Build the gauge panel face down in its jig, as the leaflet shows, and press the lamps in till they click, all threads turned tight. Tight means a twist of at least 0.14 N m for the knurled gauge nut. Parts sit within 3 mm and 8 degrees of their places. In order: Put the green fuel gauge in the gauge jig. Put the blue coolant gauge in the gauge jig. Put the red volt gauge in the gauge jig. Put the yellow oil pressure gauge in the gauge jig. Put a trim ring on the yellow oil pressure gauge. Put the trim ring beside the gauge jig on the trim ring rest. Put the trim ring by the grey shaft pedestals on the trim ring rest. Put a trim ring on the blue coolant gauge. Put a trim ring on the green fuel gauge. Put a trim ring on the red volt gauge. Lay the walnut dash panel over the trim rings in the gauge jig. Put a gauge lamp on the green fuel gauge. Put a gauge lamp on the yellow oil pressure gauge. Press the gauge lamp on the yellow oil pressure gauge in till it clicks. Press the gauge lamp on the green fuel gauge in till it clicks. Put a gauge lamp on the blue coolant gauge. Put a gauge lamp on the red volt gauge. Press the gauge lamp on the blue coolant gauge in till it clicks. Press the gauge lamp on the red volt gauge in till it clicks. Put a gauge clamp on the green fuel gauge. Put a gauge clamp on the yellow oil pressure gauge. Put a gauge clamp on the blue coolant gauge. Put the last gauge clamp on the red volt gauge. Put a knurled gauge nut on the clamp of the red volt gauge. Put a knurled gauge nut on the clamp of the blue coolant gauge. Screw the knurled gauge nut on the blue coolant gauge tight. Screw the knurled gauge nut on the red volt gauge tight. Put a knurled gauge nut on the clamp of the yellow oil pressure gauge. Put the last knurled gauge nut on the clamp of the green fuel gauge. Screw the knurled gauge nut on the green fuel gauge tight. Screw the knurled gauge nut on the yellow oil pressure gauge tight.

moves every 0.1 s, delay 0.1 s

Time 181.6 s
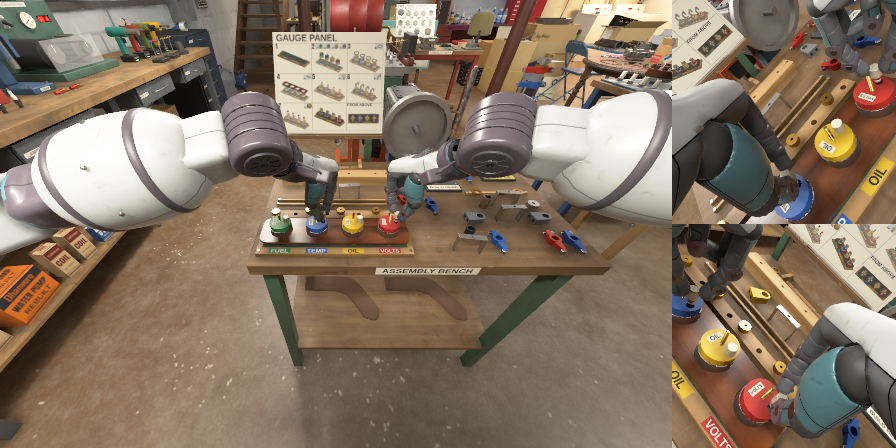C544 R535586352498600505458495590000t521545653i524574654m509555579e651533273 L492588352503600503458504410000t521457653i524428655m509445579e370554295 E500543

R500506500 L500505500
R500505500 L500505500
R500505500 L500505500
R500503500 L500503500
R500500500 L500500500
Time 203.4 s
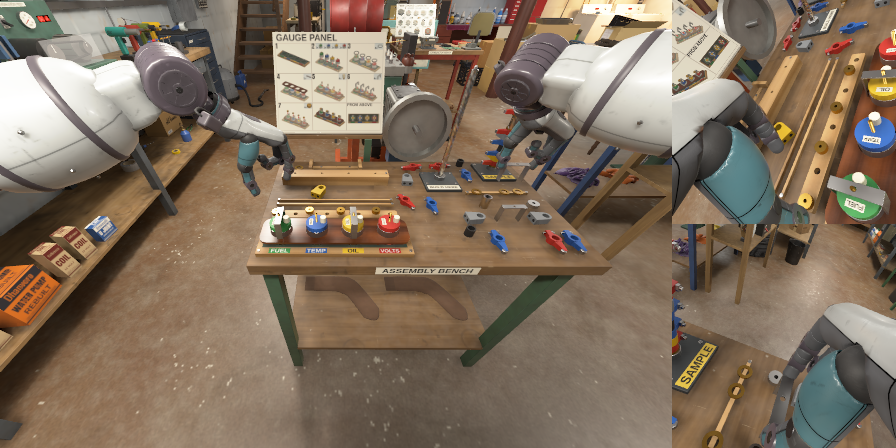C544 R612573384502598522600498498035t521519653i521595655m509554580e648525277 L462578367501600499430500429043t521486653i521399655m509446593e355545282 E500543

R448499486499481500500
R447501487499480501500e498500503
R447500488500480501500e497498504
R448500487500481500500e496497505
R447499487500480500500e494497507
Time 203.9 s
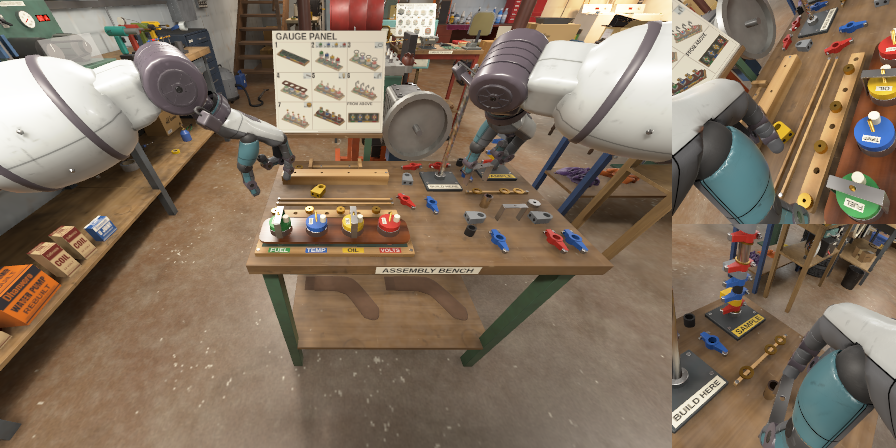C544 R582571376495598521593497535036t522519653i521595655m509555579e646523279 L462578366501600499430500429043t521486653i521399655m509446593e355544281 E500543

R447499486500480501500e493498508
R448502486499480501500e491499510
R448501488499481501500e492497510
R448500488500481501500e489497512
R448500487500480501500e489500512
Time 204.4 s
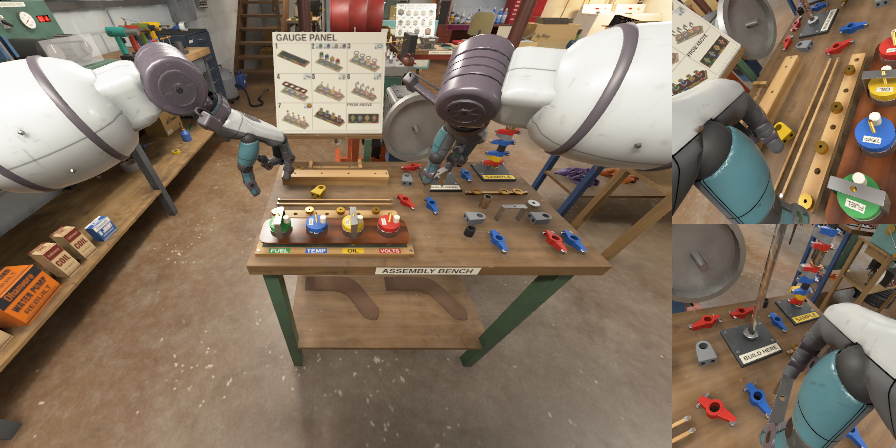C544 R557571369489598518578497563036t522519653i521595655m509555579e643521283 L462578367501600499430500429043t521486653i521399655m509446593e355544281 E500543

R448499487500480501500e487497513
R449500487500480500500e484497515
R448500487500480500500e483498516
R448501488499480501500e483501516
R447500488499481501500e482500517
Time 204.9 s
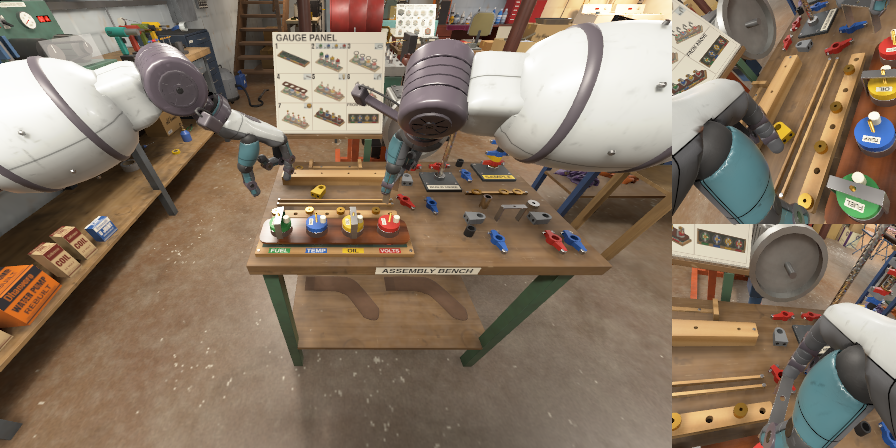C544 R529571362484598513550497586036t522519653i521595655m509555579e635520291 L462578367501600499430500429043t521486653i521399655m509446593e355545282 E500543

R447500487500481501500e481499517
R447501487500480501500e480501517
R448500488500480501500e478501517
R451501489500481501500e478500516
R455501490500483501500e478501515
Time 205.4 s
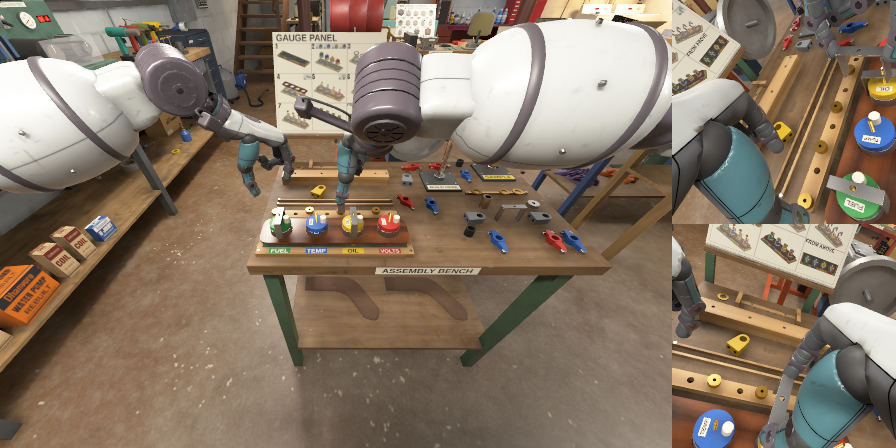C544 R502572355480598506517497599036t522519653i521595655m509555579e624520301 L462578367501600499430500429043t521486653i521399655m509446593e355545281 E500543

R466508492500488501500e483505512
R479514495500492501500
R491518498
R497516500
R500510500
